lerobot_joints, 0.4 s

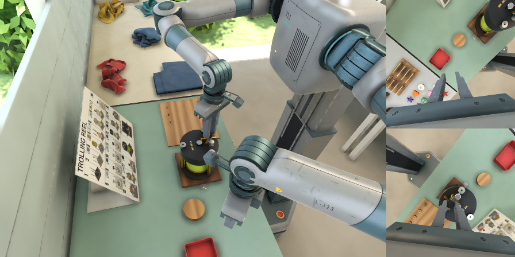R joints 83 3 -96 113 -98 87 -12, 414 100 216, 0 0 -100, 85 53 0, 24. L joints 109 76 -117 124 89 -81 8, 453 431 265, 0 0 -100, -63 -77 0, 31. Torso joints 862. Base. Camera 626 639 874, -18 -65 -74, -97 23 3
{"right_j1.pos": 83.4, "right_j2.pos": 3.0, "right_j3.pos": -95.6, "right_j4.pos": 112.6, "right_j5.pos": -98.4, "right_j6.pos": 87.0, "right_j7.pos": -12.0, "right_grip.pos": 19, "left_j1.pos": 109.2, "left_j2.pos": 76.2, "left_j3.pos": -116.7, "left_j4.pos": 124.2, "left_j5.pos": 89.0, "left_j6.pos": -80.9, "left_j7.pos": 7.7, "left_grip.pos": 24, "t1.pos": 861.8, "forward.pos": 0.0, "left.pos": 0.0, "turn_left.pos": 0.0}

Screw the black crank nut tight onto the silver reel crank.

{"right_j1.pos": 80.1, "right_j2.pos": 3.1, "right_j3.pos": -92.5, "right_j4.pos": 112.5, "right_j5.pos": -100.4, "right_j6.pos": 91.0, "right_j7.pos": 47.6, "right_grip.pos": 14, "left_j1.pos": 109.2, "left_j2.pos": 76.2, "left_j3.pos": -116.7, "left_j4.pos": 124.2, "left_j5.pos": 89.0, "left_j6.pos": -80.9, "left_j7.pos": 7.6, "left_grip.pos": 24, "t1.pos": 861.9, "forward.pos": 0.0, "left.pos": 0.0, "turn_left.pos": 0.0}
